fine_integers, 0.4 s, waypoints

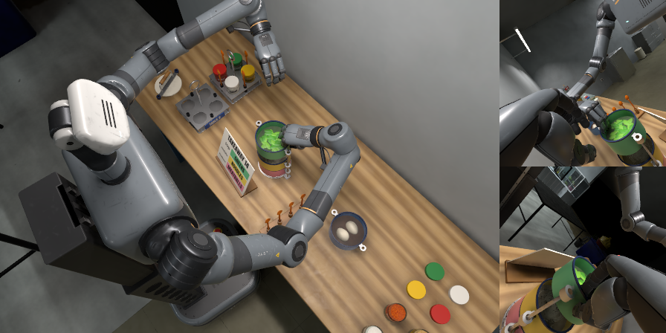R 505 15 208, -1 33 -94, -63 73 27, 0, tips 17 37 124, 24 53 125, 6 53 124, -14 58 121. L 551 190 341, -12 -40 -91, 19 89 -42, 26, tips 17 -26 123, 25 -68 125, 6 -68 124, -15 -69 121. Camera 169 -434 1297, 16 38 -91, 84 -54 -8
50534,1461,20848,-9993,28277,4892,0,1651,3672,12360,2398,5274,12499,560,5253,12354,-1352,5772,12119,55053,19031,34080,-3305,-29756,6429,2587,1716,-2575,12336,2546,-6827,12459,560,-6796,12396,-1451,-6854,12094

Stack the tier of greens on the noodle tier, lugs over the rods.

50474,1471,20116,-9987,28274,4967,0,2108,6486,11153,2199,3396,11609,560,4781,12042,-1350,5247,11918,55014,19031,34099,-3304,-29760,6429,2583,1708,-2526,12335,2514,-6834,12456,560,-6801,12392,-1471,-6772,12093
